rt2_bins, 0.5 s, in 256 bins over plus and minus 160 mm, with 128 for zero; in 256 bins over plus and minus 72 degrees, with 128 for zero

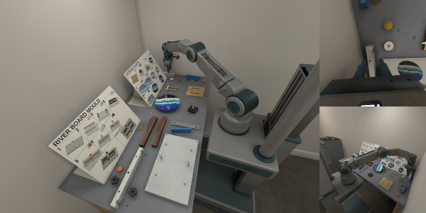R 616 -472 77, 3 -18 -98, -3 98 -18, 38. Base. Camera 181 643 704, 35 -66 -66, -92 -39 -9

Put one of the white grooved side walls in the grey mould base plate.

0 142 117 118 123 107 133 168 128 128 128
